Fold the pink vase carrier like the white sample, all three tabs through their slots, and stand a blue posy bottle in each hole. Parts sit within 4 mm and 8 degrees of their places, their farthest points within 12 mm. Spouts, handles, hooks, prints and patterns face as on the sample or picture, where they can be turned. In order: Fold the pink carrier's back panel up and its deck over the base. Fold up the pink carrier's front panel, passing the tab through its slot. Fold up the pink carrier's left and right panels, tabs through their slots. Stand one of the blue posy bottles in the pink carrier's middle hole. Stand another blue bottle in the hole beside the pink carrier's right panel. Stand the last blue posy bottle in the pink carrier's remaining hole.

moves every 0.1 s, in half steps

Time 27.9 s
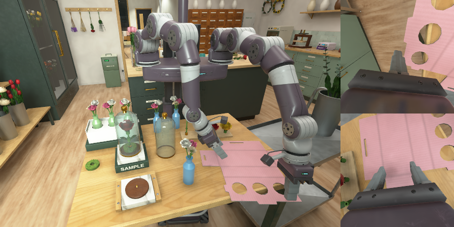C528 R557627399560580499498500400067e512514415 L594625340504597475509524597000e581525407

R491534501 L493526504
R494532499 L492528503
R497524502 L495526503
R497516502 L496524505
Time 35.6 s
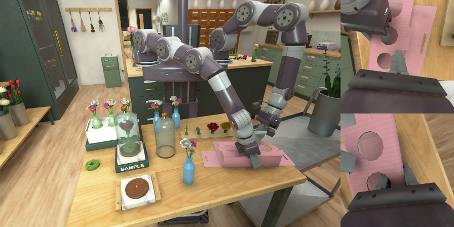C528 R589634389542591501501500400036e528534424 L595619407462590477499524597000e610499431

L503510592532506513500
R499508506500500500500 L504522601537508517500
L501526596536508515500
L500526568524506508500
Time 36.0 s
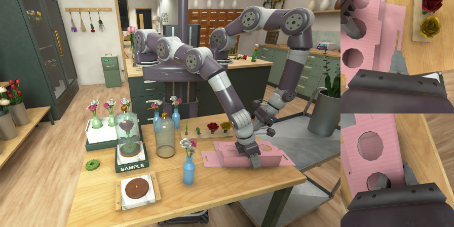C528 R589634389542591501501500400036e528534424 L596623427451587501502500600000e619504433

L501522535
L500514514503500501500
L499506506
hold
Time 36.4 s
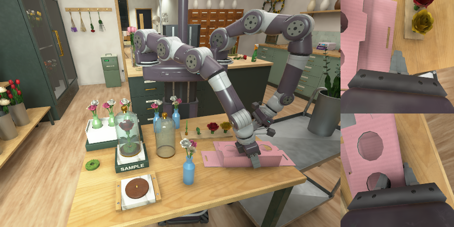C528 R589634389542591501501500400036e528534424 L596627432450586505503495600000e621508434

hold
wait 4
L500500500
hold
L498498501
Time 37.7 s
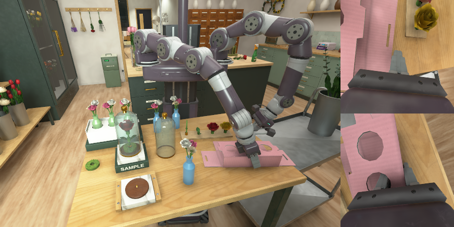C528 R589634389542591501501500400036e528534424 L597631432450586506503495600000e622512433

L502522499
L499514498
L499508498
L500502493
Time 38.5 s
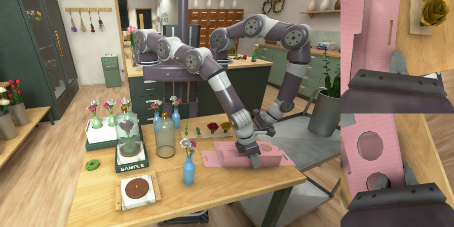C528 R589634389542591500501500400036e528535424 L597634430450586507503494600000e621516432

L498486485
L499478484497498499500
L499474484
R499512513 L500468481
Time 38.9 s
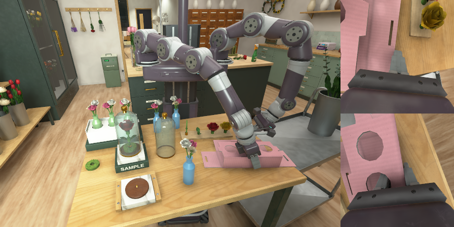C528 R589634388542591500500499400036e528535424 L597631428450587507502494600000e620512431

L501464478
L500462474
L500462469
R499508513 L501466464
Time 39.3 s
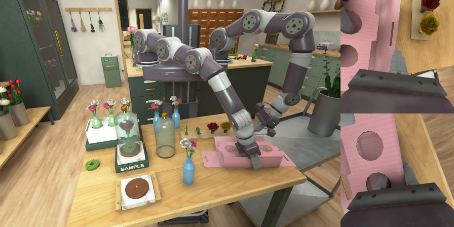C528 R589634388542591500500499400036e528535424 L597623424450586507502494600000e618505430

R499506513504500500500 L502472461
R499504513507500500500 L501478460
L501486460
R497504511504498500500 L500492467497500499500
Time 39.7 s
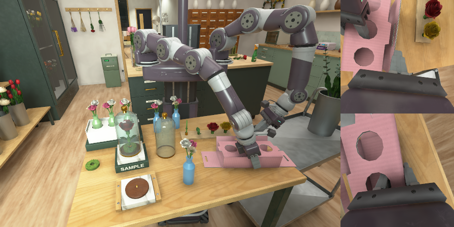C528 R589634388542591501500501400036e528535424 L597617417450586507503494600000e615501428

R497504511504498500500 L500498474
R499504510506498499500 L499498484
R496504509507500500500 L500500488
R496502509509500499500 L499500491
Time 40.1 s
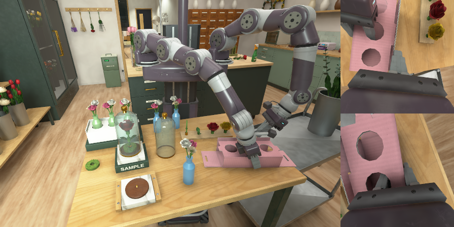C528 R589634388542591503500504400036e527536423 L597617413450586506503494600000e614502427

L499500491
R499504510500498500500 L497500492
R499504510490498499500
R497504511488498500500 L498500497
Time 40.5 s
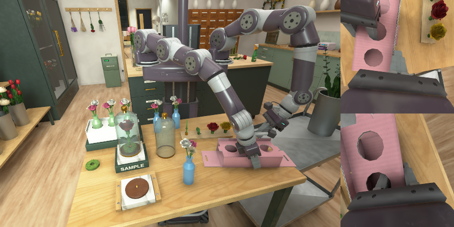C528 R589634388542591501500502400036e528535424 L598617412450586506503494600000e613502426

R496504509491498501500
L499500494
hold
hold
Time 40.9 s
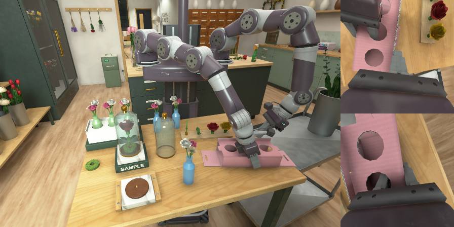C528 R589634389542591500500500400036e528534424 L598617412450586507503494600000e613502426

R498504508496498500510 L498490501
R498502508496498500509 L500480507
R495500508 L508474505497502499500
R494494506 L517476504496510498500
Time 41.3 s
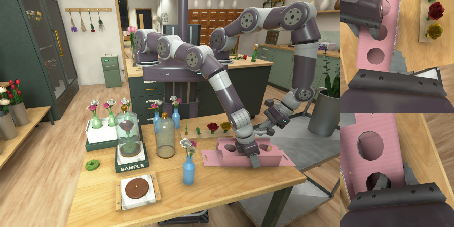C528 R589634389542591499500499400042e528532424 L599613412451587506504495600000e613499427

R486480504 L528492499492528495500
R480460503 L535506492487546491500
R469434503 L538512488486554490500
R455414504498496501500 L539514487487556487500
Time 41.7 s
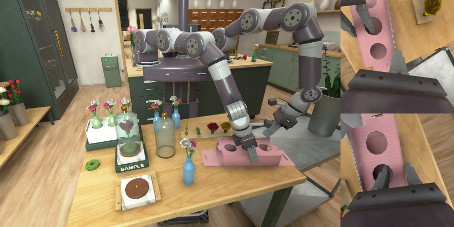C528 R584623389542591498501497400045e528520422 L607615410460590514538502592000e613500426

R442424513498482504500 L540516489487556487500
R435452520495466508494 L540514489485556488500
R433472521493452511500 L540514489485556488500
R434484523494442513490 L541514486485556488500
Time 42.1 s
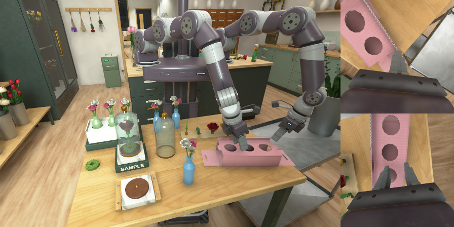C528 R571614393536593505529493404029e523504421 L617618407476595519573506568000e612502424

R432494524494440513500 L542516483487556487500
R431500522492440514490 L542516483487556487500
R432504519491440513500 L540514484485556488500
R433510521491438513491 L540514484485556488500
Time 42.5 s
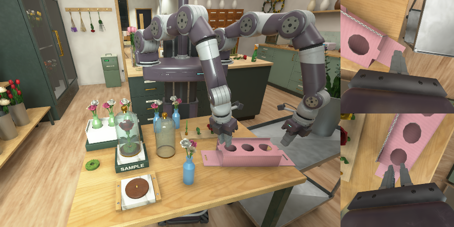C528 R558614396525596512564492424019e519500419 L625622404490598517594504535000e611505423

R435516520492440514500 L537514484485554488500
R437520516492440514490 L535516485487550487500
R437526516492440514500 L528520487492534491500
R439528515492440514500 L516522492
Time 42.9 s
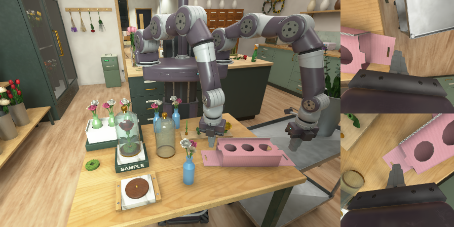C528 R545619399510599513592496460000e518501418 L633626400502600510600498500000e612508423

R440530514491440513500 L508514497499502498500
R445532513491442513500 L503504501
R460532511494462509500
R476528508
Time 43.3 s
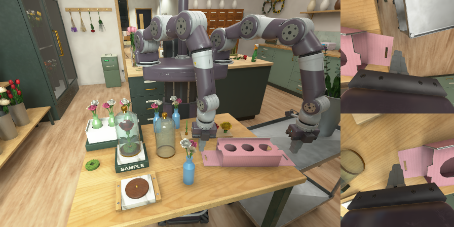C528 R534626402497600509600503498000e519505418 L634628399503600509600497499000e612511423

R486518504
R492506503498498501500
hold
R499498503500500500500
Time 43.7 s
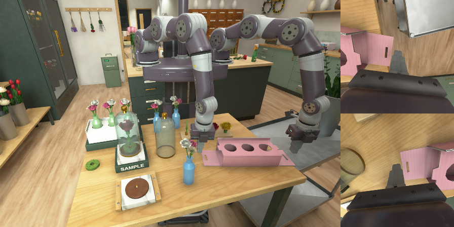C528 R532629402496600508600504500000e519506417 L634628399503600509600497499000e612511423

hold
hold
R494516501 L494512506
R492532503500498500500 L494528509
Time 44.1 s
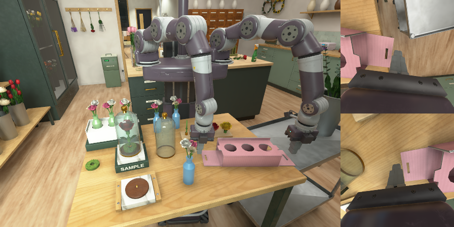C528 R532630402496600509600504499000e519508417 L634629400503600509600497499000e612512422

R497532502 L495528508
R500524500 L496522505
R499514503 L497512502
R501506502 L497506502
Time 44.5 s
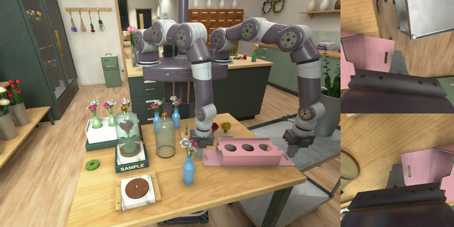C528 R532636402496600509600504500000e519513416 L633635400503600509600497499000e613516422

R504504502 L489502502
R508504502 L487500501
R509504504 L491498501
L496498500
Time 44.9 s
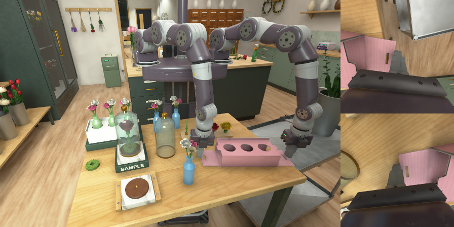C528 R533636402496600508600504500000e520514417 L632635400504600509600497499000e612517422

R507504503 L497492502
L495484503
L492478503
L490474504
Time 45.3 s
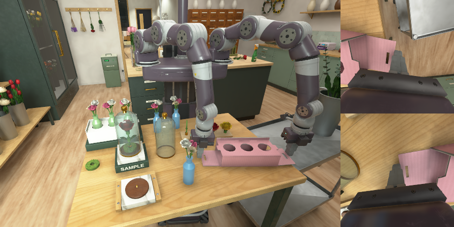C528 R533636402495600508600505500000e520514417 L631633400504600509600496499000e611514422

L486468504
L480462503
L473462503
L469462503
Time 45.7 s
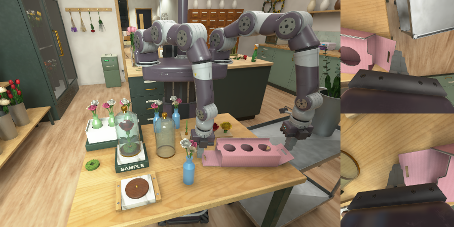C528 R533636402495600508600505500000e520514417 L628625400504600509600496499000e609506422

L465468505
L463474504
L463480504
L464486503
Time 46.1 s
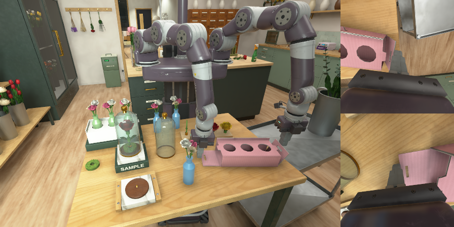C528 R533636402495600508600505500000e520514417 L620619400504600509600496499000e604499421

L469492503
L475494502
L480496503
L483498503
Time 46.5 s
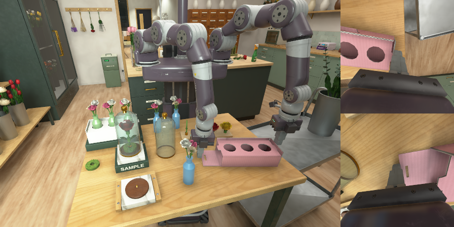C528 R533636402496600508600504500000e520514417 L615618401503600509600497499000e601497420

L489500502
L494502501
R508498502
R511490503 L497502502
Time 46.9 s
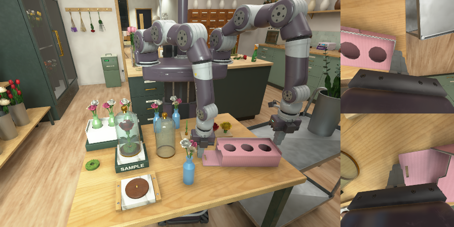C528 R533636402495600509600505500000e520514417 L614618400504600509600496499000e600497420

R513480501
R512472500
R513464499
R518460498
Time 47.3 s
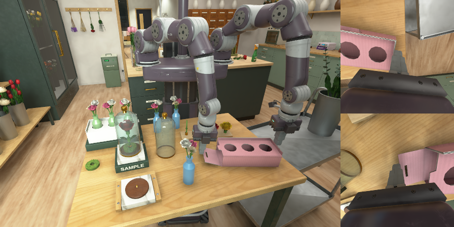C528 R535630402495599509600505500000e520509418 L615618400504600509600496499000e600497420

R525458498
R532462499
R538468500
R539474499
